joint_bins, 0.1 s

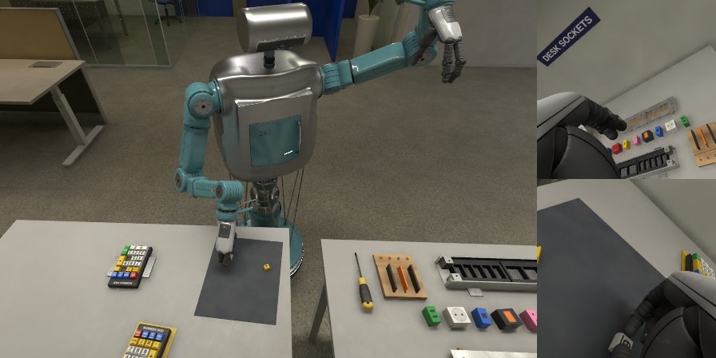R joints 9 20 -15 124 -8 -97 47, 428 -274 12, 0 -1 -100, 86 -51 0, 4, tips 18 33 106, 18 59 108, 6 44 71. L joints 134 56 -66 94 93 -115 40, 397 320 530, 0 0 -100, -100 0 0, 96, tips 15 12 123, 21 -106 124, 4 -106 125. Torso joints 353. Base. Camera 939 -332 819, -69 26 -68, 35 94 0

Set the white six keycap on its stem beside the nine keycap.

128 136 135 131 143 131 119 0 128 128 128 128 128 128 128 128 128 128 128 128 128 128 128 128 255 128 128 128 128 128 128 128 128 128 128 128 128 128
